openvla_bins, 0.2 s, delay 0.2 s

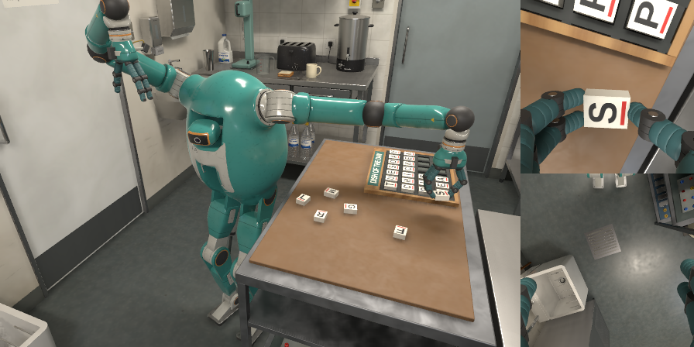R -386 -245 1105, 3 88 47, 78 27 -56, 126, tips 0 -75 146, 12 74 147, -12 74 147. L 555 57 1131, 1 89 45, 99 5 -12, 36, tips 0 26 145, 12 -27 147, -12 -27 146. Base. Camera 679, -2 -88 -47

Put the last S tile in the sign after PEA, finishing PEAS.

128 128 128 128 128 128 255 128 128 128 128 128 128 128 128 128 147 110 163 129 138 133 42 128 130 128 128 127 128 128 127 128 128 128 128
